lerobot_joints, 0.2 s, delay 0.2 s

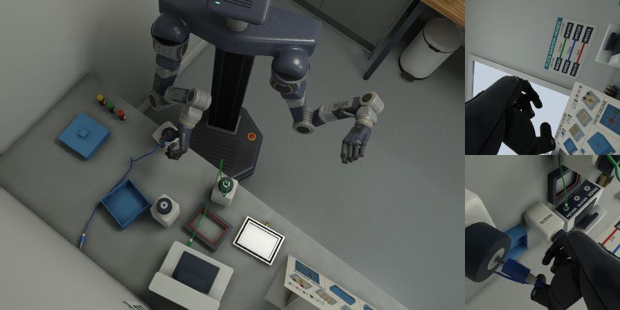R joints 6 17 -56 129 -37 -108 -59, 408 -144 206, 56 -76 -33, 58 65 -49, 7, tips 18 31 106, 18 64 108, 6 43 73, -10 39 63, -22 38 57. L joints 87 32 4 109 95 -99 -74, 309 499 332, 82 22 -52, -55 55 -63, 14, tips 17 -26 107, 18 -67 108, 6 -43 74, -10 -40 66, -21 -39 60. Torso joints 580. Base. Camera 888 106 1652, -35 0 -94, -26 96 10
{"right_j1.pos": 6.3, "right_j2.pos": 17.3, "right_j3.pos": -55.5, "right_j4.pos": 129.2, "right_j5.pos": -37.3, "right_j6.pos": -107.7, "right_j7.pos": -58.8, "right_grip.pos": 7, "right_thumb_x.pos": 17.6, "right_thumb_y.pos": 31.2, "right_thumb_z.pos": 106.4, "right_index_x.pos": 17.6, "right_index_y.pos": 63.5, "right_index_z.pos": 107.8, "right_middle_x.pos": 6.3, "right_middle_y.pos": 43.3, "right_middle_z.pos": 72.9, "right_ring_x.pos": -10.1, "right_ring_y.pos": 39.3, "right_ring_z.pos": 63.1, "right_little_x.pos": -21.6, "right_little_y.pos": 38.5, "right_little_z.pos": 56.6, "left_j1.pos": 87.4, "left_j2.pos": 31.5, "left_j3.pos": 3.8, "left_j4.pos": 108.8, "left_j5.pos": 94.7, "left_j6.pos": -99.1, "left_j7.pos": -74.4, "left_grip.pos": 14, "left_thumb_x.pos": 17.4, "left_thumb_y.pos": -26.3, "left_thumb_z.pos": 106.8, "left_index_x.pos": 17.8, "left_index_y.pos": -67.0, "left_index_z.pos": 107.7, "left_middle_x.pos": 6.4, "left_middle_y.pos": -43.2, "left_middle_z.pos": 74.5, "left_ring_x.pos": -9.8, "left_ring_y.pos": -39.9, "left_ring_z.pos": 66.0, "left_little_x.pos": -21.1, "left_little_y.pos": -38.8, "left_little_z.pos": 59.7, "t1.pos": 579.8, "forward.pos": 0.0, "left.pos": 0.0, "turn_left.pos": 0.0}

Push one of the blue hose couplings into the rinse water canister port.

{"right_j1.pos": 6.7, "right_j2.pos": 16.8, "right_j3.pos": -55.6, "right_j4.pos": 129.3, "right_j5.pos": -37.4, "right_j6.pos": -107.1, "right_j7.pos": -59.0, "right_grip.pos": 7, "right_thumb_x.pos": 17.6, "right_thumb_y.pos": 31.9, "right_thumb_z.pos": 106.4, "right_index_x.pos": 17.4, "right_index_y.pos": 63.1, "right_index_z.pos": 107.7, "right_middle_x.pos": 6.3, "right_middle_y.pos": 43.7, "right_middle_z.pos": 74.2, "right_ring_x.pos": -10.1, "right_ring_y.pos": 39.3, "right_ring_z.pos": 65.6, "right_little_x.pos": -21.3, "right_little_y.pos": 39.0, "right_little_z.pos": 58.5, "left_j1.pos": 87.4, "left_j2.pos": 31.5, "left_j3.pos": 3.8, "left_j4.pos": 108.8, "left_j5.pos": 94.7, "left_j6.pos": -99.1, "left_j7.pos": -74.4, "left_grip.pos": 15, "left_thumb_x.pos": 17.5, "left_thumb_y.pos": -26.2, "left_thumb_z.pos": 106.8, "left_index_x.pos": 17.1, "left_index_y.pos": -67.5, "left_index_z.pos": 107.9, "left_middle_x.pos": 6.1, "left_middle_y.pos": -43.3, "left_middle_z.pos": 74.2, "left_ring_x.pos": -9.9, "left_ring_y.pos": -39.9, "left_ring_z.pos": 65.8, "left_little_x.pos": -20.8, "left_little_y.pos": -38.7, "left_little_z.pos": 59.7, "t1.pos": 579.8, "forward.pos": 0.1, "left.pos": 0.0, "turn_left.pos": 0.0}
